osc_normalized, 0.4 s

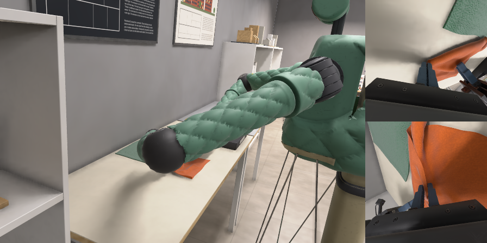R 649 52 30, 40 53 -75, -45 -60 -66, 11. L 639 184 22, -10 -52 -85, 15 -85 50, 2. Base. Camera 5 1236 618, 47 -84 -28, -86 -50 8

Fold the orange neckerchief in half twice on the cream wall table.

[0.001, -0.001, 0.000, 0.011, -0.006, 0.000, 0.85, 0.000, 0.000, 0.000, 0.000, 0.000, 0.000, 1.00, 0.000, 0.000, 0.000]
